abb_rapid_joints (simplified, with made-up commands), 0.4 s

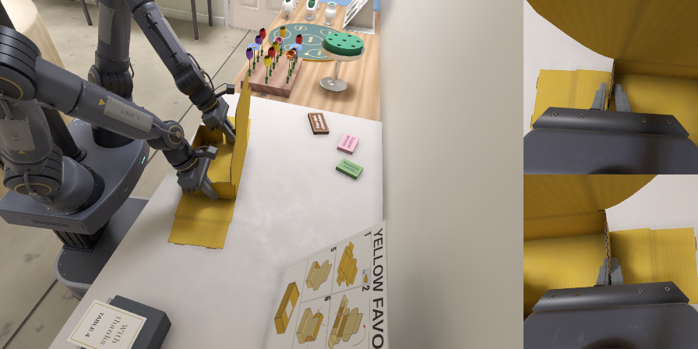R joints -21 26 -2 120 -66 27 72, 471 -118 18, 46 0 -89, 1 -100 0, 3. L joints -39 26 -22 119 -62 21 72, 487 113 45, 55 0 -84, 0 -100 0, 16. Torso joints 367. Base. Camera 633 -644 686, -4 68 -73, 99 11 6
T_ROB_R: MoveAbsJ [-20.5,26.1,-2.0,119.7,-65.8,27.4,71.6], v10, fine, tool0;
T_ROB_R: g_MoveTo 2.7;
T_ROB_L: MoveAbsJ [-39.3,25.8,-22.1,119.1,-62.3,21.0,71.6], v10, fine, tool0;
T_ROB_L: g_MoveTo 16.2;
Set_torso [367.1];
Set_base [0.0,0.0,0.0];

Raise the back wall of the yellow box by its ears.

T_ROB_R: MoveAbsJ [-20.9,26.7,-2.7,119.8,-67.2,27.0,73.0], v10, fine, tool0;
T_ROB_R: g_MoveTo 0.1;
T_ROB_L: MoveAbsJ [-41.0,16.3,-17.8,121.0,-55.6,30.3,65.0], v150, fine, tool0;
Set_base [0.0,0.1,0.0];
